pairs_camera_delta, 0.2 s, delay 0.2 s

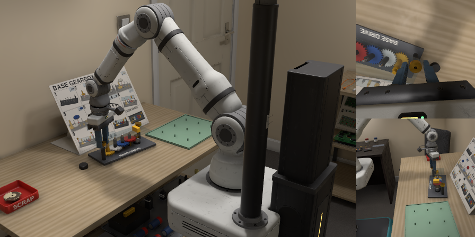R -286 92 1553, 0 93 37, -36 35 -86, 35. Base. Camera 1511, 0 -93 -37

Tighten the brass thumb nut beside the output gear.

position x=+0 y=-1 z=+0 rotation rx=-0.1 ry=-17.5 rz=-7.1 grip=+1 | base forward=+0 left=+0 turn_left=+0.0
